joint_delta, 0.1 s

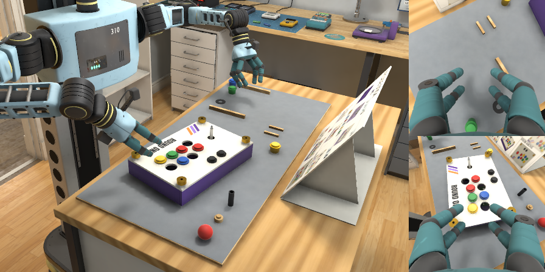R joints 86 75 -83 116 -61 58 -133, 454 -164 150, 16 68 -71, 97 -23 0, 44, tips 18 -30 131, 19 30 131, -19 30 131, -19 -30 131. L joints 113 114 -106 130 -92 71 -95, 391 404 110, 46 -16 -87, -36 -93 -1, 45, tips 19 31 131, 19 -31 131, -19 -31 131, -19 30 131. Torso joints 657. Base. Camera 1082 -743 679, -52 68 -52, 78 63 3

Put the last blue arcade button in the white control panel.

R501499500500499500501499i500500500r500501499 L496644521480524521370501t500500500i500500500m500500500r500500500 B500500500
